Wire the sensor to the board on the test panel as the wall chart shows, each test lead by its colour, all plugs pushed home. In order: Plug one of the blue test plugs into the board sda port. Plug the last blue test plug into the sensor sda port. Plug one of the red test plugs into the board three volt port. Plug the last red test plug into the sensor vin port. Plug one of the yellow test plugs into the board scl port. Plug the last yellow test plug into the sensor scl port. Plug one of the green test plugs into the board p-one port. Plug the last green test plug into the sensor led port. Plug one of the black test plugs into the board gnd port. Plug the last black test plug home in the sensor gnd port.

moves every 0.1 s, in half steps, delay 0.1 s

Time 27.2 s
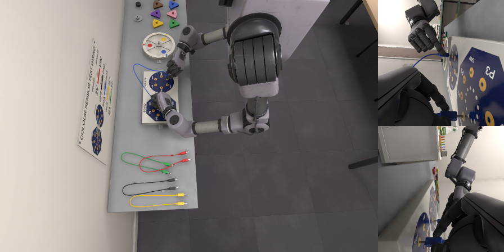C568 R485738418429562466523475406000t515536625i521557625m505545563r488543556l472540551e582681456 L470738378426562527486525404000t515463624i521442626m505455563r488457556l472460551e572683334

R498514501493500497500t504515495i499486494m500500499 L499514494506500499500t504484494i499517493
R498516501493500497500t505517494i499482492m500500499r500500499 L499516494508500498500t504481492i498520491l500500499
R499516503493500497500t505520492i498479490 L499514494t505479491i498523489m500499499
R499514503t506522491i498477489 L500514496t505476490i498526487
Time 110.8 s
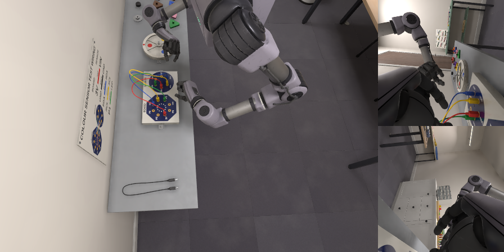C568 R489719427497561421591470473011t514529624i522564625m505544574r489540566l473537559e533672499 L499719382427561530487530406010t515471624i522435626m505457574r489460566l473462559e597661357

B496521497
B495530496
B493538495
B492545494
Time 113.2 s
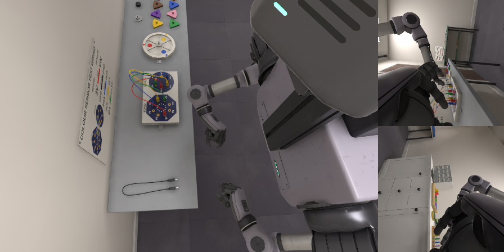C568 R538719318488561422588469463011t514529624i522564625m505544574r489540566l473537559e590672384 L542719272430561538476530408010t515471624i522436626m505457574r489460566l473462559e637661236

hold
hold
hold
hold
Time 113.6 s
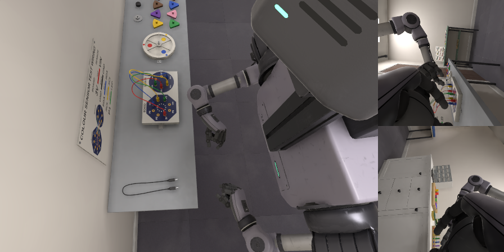C568 R537719318488561422588470463011t514529624i522564625m505544574r489540566l473537559e590672384 L542719272430561538476530408010t515471624i522436626m505457574r489460566l473462559e637661236

hold
R495500499502502496500 L494500501500498496500
R488500496508506493500 L485500502498498489500
R478498490513510487500 L471498502496496479500
R469498488519514481500 L460498503497494472500
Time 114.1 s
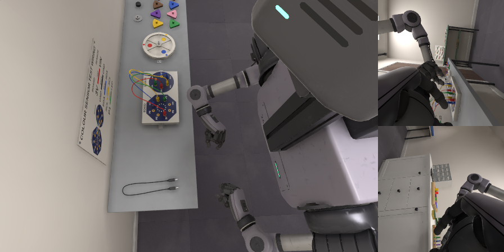C568 R536719318489563423586468461011t515529624i522564625m505544574r489540566l473537559e589673384 L541719272432564537478531407010t515471624i522436626m505457574r489460566l473462559e636662236

R463498485521516478500 L454498505495492465500
R460498484523518477500 L449498505494490464500
R460498484523518477500 L449498505494490464500
R460500484525520476500 L449498505493490462500
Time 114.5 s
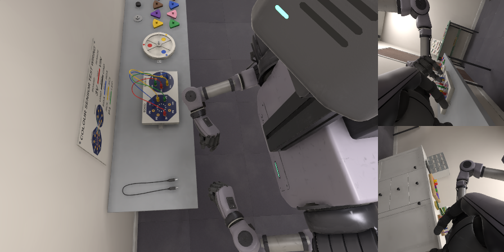C568 R530719315491575434576463447011t515529624i522564625m505544574r489540566l473537559e585676381 L533719273446579531490531405010t515471624i522436626m505457574r489460566l473462559e629669236

R457500484525520476500 L448498503493492462500
R457498484523518477500 L448498503496492463500
R459500483522518475500 L448500503495490461500
R460500484522518475500 L449500505493490462500
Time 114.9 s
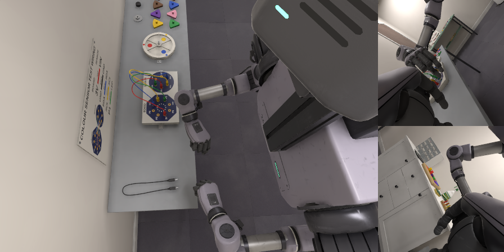C568 R521720313497586449561461431011t515529624i522564625m505544574r489540566l473537559e578680375 L523720274467591524504527404010t515471624i522436626m505457574r489460566l473462559e614678238

R461500486523518477500 L449500505494490464500
R458500485523518477500 L448502503496490463500
R457500484525518476500 L448508503495492461500
R457500484525518476500 L448516503494492464500
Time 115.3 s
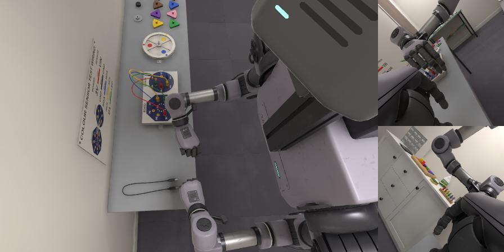C568 R513720310508593464545464418011t515529625i522564625m505544574r489540566l473537559e569684369 L513720274491598519518520404010t515471624i522436626m505457574r489460566l473462559e596685241

R457500484523518477500 L447530504494490464500
R460504484523518477500 L449546505494490464500
R460512484523518477500 L449562505494492464500
R457522484523520477500 L448570503494492464500
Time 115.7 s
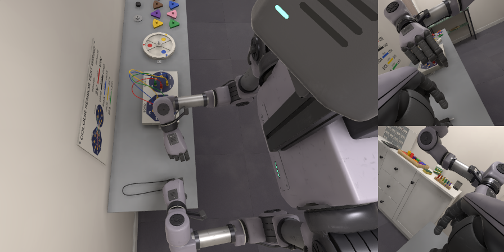C568 R505720307521595478528473408011t515529625i522564625m505544574r489540566l473537559e559686362 L503726275517597515528510404010t515471624i522436626m505457574r489460566l473462559e577688243

R458538485523518477500 L447562502494490464500
R458552485525518476500 L448550503493490465500
R458556485523518477500 L448530503493490465500
R457550484523518477500 L451516504494490466500
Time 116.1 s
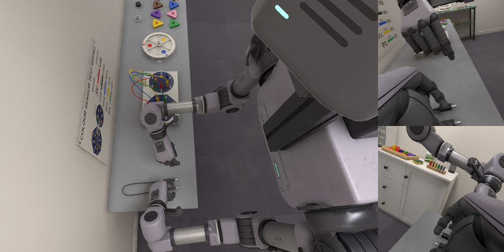C568 R497728305536593491511486402011t515529625i522564625m505544574r489540566l473537559e548687355 L494739276542590513535497406010t515471624i522436626m505457574r489460566l473462559e557686241

R456536485523518477500 L459506502495492473500
R456522485524518478500 L471504502496494479500
R459512487524518478500 L484502500497496488500
R465508489523518479500 L494502501
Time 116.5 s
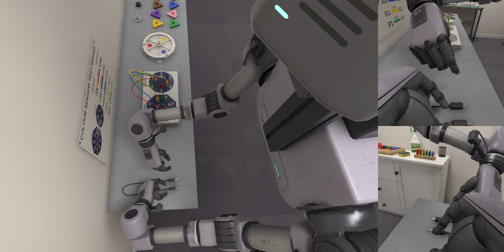C568 R489736302551586500498502400011t515529625i522564625m505544574r489540566l473537559e536685349 L486741276559580512538486409010t515471624i522436626m505457574r489460566l473462559e540681239

R473502491517512485500 L500502500500500500500
R482502494509508492500 L500500500
R491500496505504497500
hold
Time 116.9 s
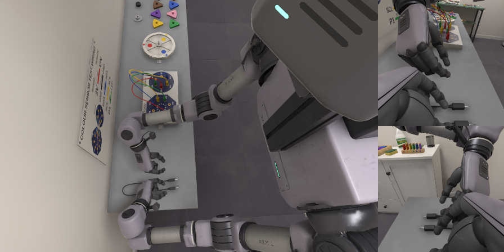C568 R483736300561579505489514402011t515529625i522564625m505544574r489540566l473537559e527682346 L485741276561579512538485409010t515471624i522436626m505457574r489460566l473462559e538680239

R500500500
hold
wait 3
R499500503
hold
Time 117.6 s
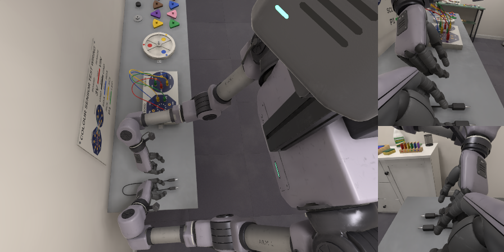C568 R483736300561579505489516402011t515529625i522564625m505544574r489540566l473537559e527682345 L485741276560579512538485409010t515471624i522436626m505457574r489460566l473462559e538680239

hold
hold
L513510502
L525520506
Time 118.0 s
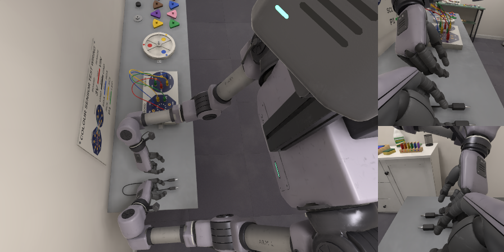C568 R483736301561579505489515402011t515529625i522564625m505544574r489540566l473537559e527682346 L485741276560579512538485409010t515471624i522436626m505457574r489460566l473462559e538680239

L536528509
L536532509
L525530503
L513526502
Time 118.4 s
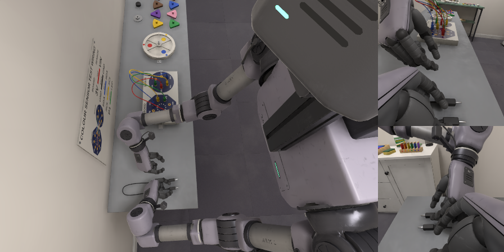C568 R483736301561579505489516402011t515529625i522564625m505544574r489540566l473537559e527682346 L492747278561579512538485409010t515471624i522436626m505457574r489460566l473462559e543682240

L504518500
L503512501
L500506500
hold
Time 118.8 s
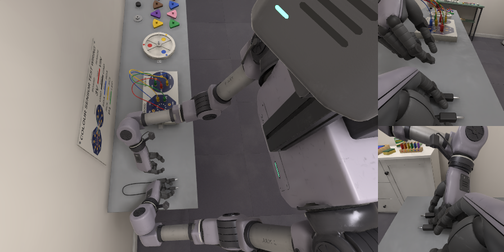C568 R483736301561579505489516402011t515529625i522564625m505544574r489540566l473537559e527682346 L493750278561579512538485409010t515471624i522436626m505457574r489460566l473462559e544682240

hold
Li500499500
hold
Lt500498500i500501500
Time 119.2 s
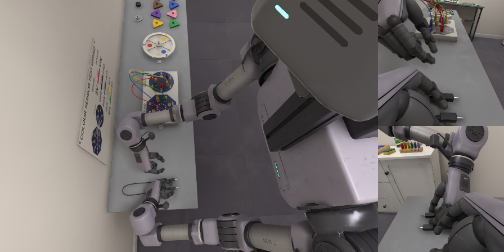C568 R483736301561579505489516402011t515529625i522564625m505544574r489540566l473537559e527682346 L493750278560579512538485409010t515471624i522436625m505457574r489460566l473462559e544682240

R500504500 Lt500495500i500504500
R500506500 Lt500495500
R500508500 Lt500495500i500504500
R501508497 Lt500495500i500504500
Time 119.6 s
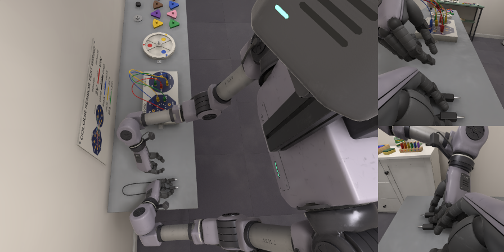C568 R483737301561579505489516402011t515529625i522564625m505544574r489540566l473537559e527682346 L493750278560579512538485409004t515467624i522439625m505457574r489460566l473462559e544682240

R502508499 Lt500495500i500504500
R500508500 Lt500494500i500505500
R499508503 Lt500496499i500503499
R500508500 L501500502t500490497i499508497m500500499r500500498l500500499
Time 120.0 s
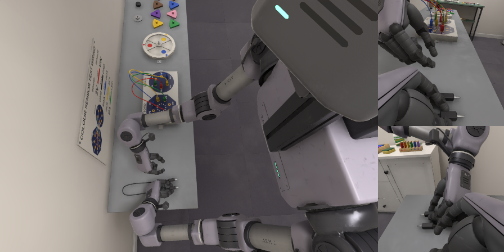C568 R483739300562579505489516402011t515529625i522564625m505544574r489540566l473537559e526682345 L493750278560579512538485409001t515465626i521442626m505457574r489460566l473462559e544682240

L501496502t501485494i499513494m500500497r500500497l500500497
L502490499t501483494i499515494
L498482489t502489496i499510496m500500497r500500497
R500500496 L496474474t503494498i500506498m500500497r500500497l500500498
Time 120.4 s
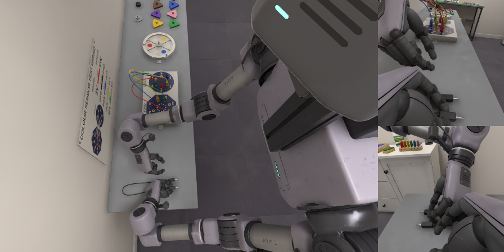C568 R483740300561579505489516402011t515529625i522564625m505544574r489540566l473537559e526682345 L493749278560579512538485409000t513463624i521443625m505456571r489460563l473462557e544682240

R501502478 L493474450m500500497l500500498
R502504461 L492476432m500500497r500500497l500500498
R505504443 L490482434m500500497l500499498
R505506436 L494486452
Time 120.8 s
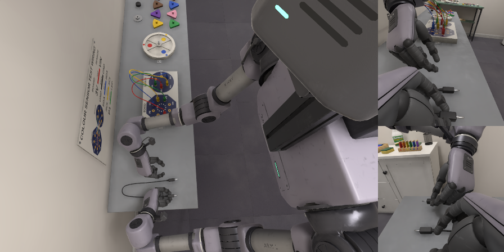C568 R483740295562579505489516402011t515529625i522564625m505544574r489540566l473537559e526682343 L491744267560579512538485409000t514464624i521442625m505456568r489460560l473462555e545683235

R503504447 L497494476m500499498r500499498l500499498
R503504466
R500502484 L498500501
hold
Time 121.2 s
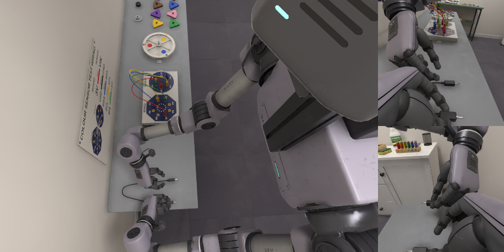C568 R484741285561579506489516402011t515529625i522564625m505544574r489540566l473537559e525681336 L491743262560579512538485409000t514464624i521442625m505455565r488459558l473461552e544682230

hold
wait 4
L499500503
hold
hold
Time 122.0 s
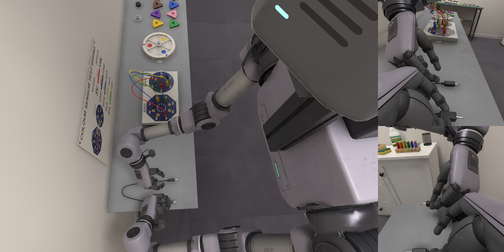C568 R484741285561579505489515402011t515529625i522564625m505544574r489540566l473537559e525681335 L491742263560579512538485409000t514464624i521442625m505455565r488459557l473461552e544682231

hold
R513508502
R525518506499502498500
R536528509 Lt503493498m500500499r500499500l500499500
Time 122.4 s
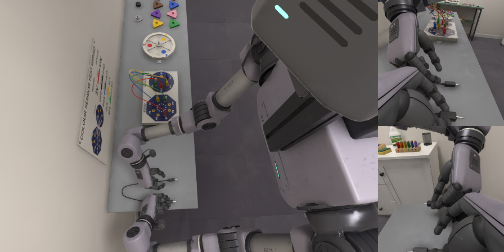C568 R485742286561579505489515402011t515529625i522564625m505544574r489540566l473537559e525681335 L490742263560579512538485409000t514464624i521442625m505455565r488459557l473461552e544682231

R536532509500504500500
R525530506
R513526502
R503518501
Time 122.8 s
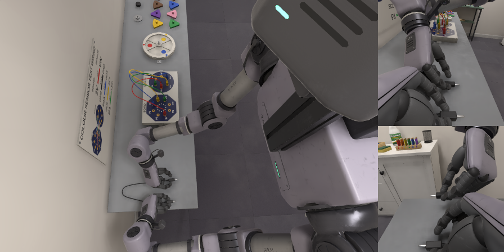C568 R492748287562578504487515402011t515529625i522564625m505544574r489540566l473537559e531683337 L491743263561579512538485409000t515464624i521442625m505455564r488458557l472460552e544682231

R500512500
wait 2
R500502500
hold
Rt501502500i500499500
R500502500500500500500t501506500i500496500 L500496500
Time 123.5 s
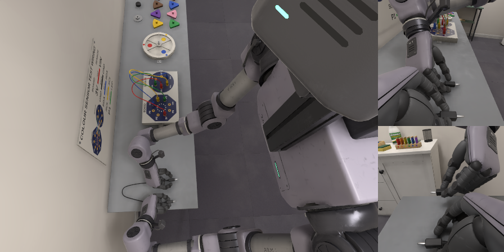C568 R492750287562578504487515402010t515529625i522564625m505544574r489540566l473537559e531683337 L491743263560579512538485409000t515464624i521442625m505455564r488458557l472460552e544682231

L500494500
Rt500505500i500496500 L500492500
Rt500505500i500495500 L500492500
R501500502t499505500 L500492500
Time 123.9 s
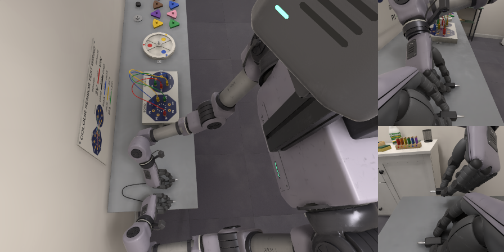C568 R492750287562578503487515402004t516534625i522560625m505544574r489540566l473537559e531683337 L491741263560579512538485409000t515464624i521442625m505455564r488458557l472460552e544682231

Rt499506500 L502492499
Rt500506498i500495498 L500492500
Rt501511495i499489495m500500497r500500497l500501498 L500488500
R502494499t502516493i499484493l500500497 L501476502
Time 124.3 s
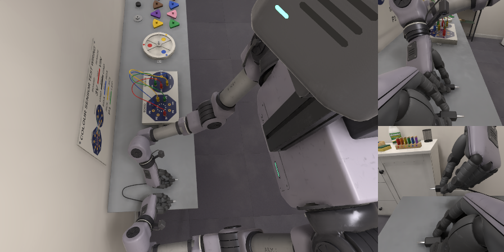C568 R492750287562578504487515402001t515536626i521559626m505544574r489540566l473537559e531683337 L491740263560579512538485409000t515464624i521442625m505455564r488458557l472460552e545683231

R500484500t501514495i499488495m500500497r500500497 L503460501500500504500
R500468500t502508498i500493498m500500497r500500497l500500498 L504434502500502512500
R501454502498498501500t502506498i499495498m500500497l500500498 L508416505501504521500
R502434503494496506500t503506498m500500497r500500497l500500498 L511410507502506529500t502492498i499509497
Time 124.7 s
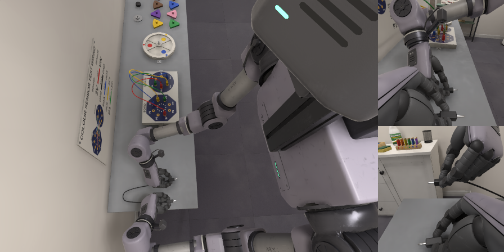C568 R492747287562579504487515402000t514537624i521558625m505544570r489540562l473537556e532684337 L491732263557581512538486409000t516464624i521442625m505455564r488458557l472460552e548684231

R503418510488492512500t502508497i499492497m500500497r500501497l500500498 L514418508503506536500t502490497i499510496m500500499r500499499l500500499
R504406514484486519500t502510497i499491497m500500497l500501498 L516440507502508538500t502488496i499512495
R506404517481482523500t502511496i499489496m500500497r500501498l500501498 L514466508502508538500t502487496i499513495
R507408519478480525500t503513496i499488495m500500497r500501498l500501498 L514484508502508538500t503485495i499514494r500500499
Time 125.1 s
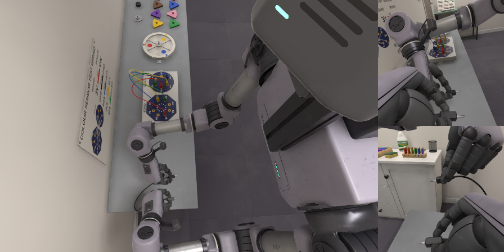C568 R492731288554584501491507401000t515537624i521558625m505544566r488541558l473538554e539686339 L493716264536593511537497407000t515464624i521443625m505455564r488457557l472460552e558686233

R508420521478480525500t504514496i499486495m500501498 L515494510502508538500t503487496i499512495m500500499
R508444521476480526500t504515495i499486494m500501498r500501499l500501499 L517500508502508538500t503492497i500508497
R508468521476480526500r500501499 L516500507502508538500t503493498i500506498
R508488521476480526500r500501499l500501499 L516502507502508538500m500500501r500500501
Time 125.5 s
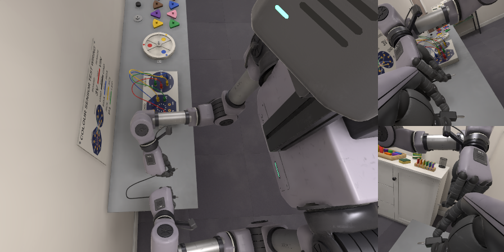C568 R493715292537593493505491401000t515537624i521558625m505545563r488542557l473539552e543687343 L495714266510599511531507405000t515464624i521443625m505455563r488457556l472460551e570688234

R507496519476480526500t503512496i499488496l500501499 L516502507501508539500t502493498
R506502522476482526500t503508498i499493498 L516502507501506539500t501492498i499507497
R506502522477482528500t503506498i500494498m500500501 L516502507503506540500t501493498i499507498
R506502522477482528500r500500501l500500501 L516502507503508540500
